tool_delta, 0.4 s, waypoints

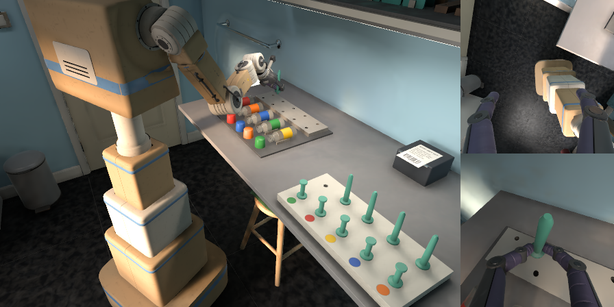R 186 579 1329, 48 69 54, 75 -1 -66, 12, tips 0 -13 145, 0 16 147. L -394 471 1353, 0 100 0, 79 0 -61, 126, tips 0 75 146, 0 -74 147. Base. Camera 671, -2 57 82, 100 4 0

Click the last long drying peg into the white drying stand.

R437622424486504510488t500511495i500480491 L500501500500500500500 B500500500
